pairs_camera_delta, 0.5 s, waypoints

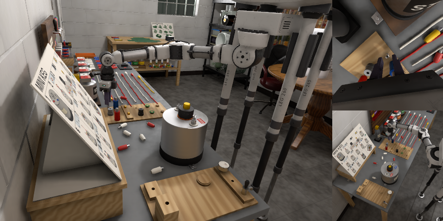R -308 -50 1130, -9 90 43, 5 -43 90, 26. Base. Camera 518, 7 -90 -43

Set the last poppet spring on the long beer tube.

position x=-1 y=+20 z=+8 grip=-3 | base forward=+0 left=+0 turn_left=+0.0
